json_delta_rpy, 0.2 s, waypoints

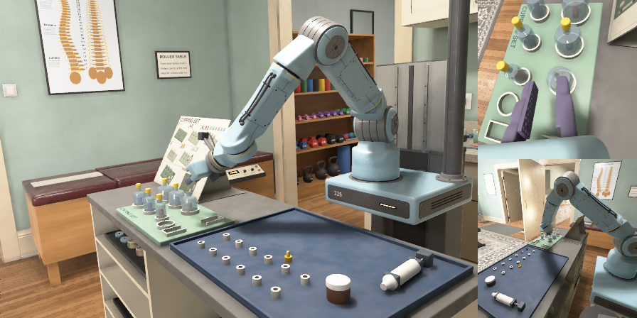R 609 -200 123, 26 -79 -56, -95 -31 -1, 24. Base. Camera 1108 763 373, -55 -81 -18, -82 57 -6

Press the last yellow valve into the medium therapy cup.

{"arm": {"position": {"x": -6.4, "y": 113.8, "z": 0.0}, "rotation": {"roll": 12.8, "pitch": 4.5, "yaw": -2.2}}, "base": {"forward": 0.0, "left": -0.6, "turn_left": 0.0}}
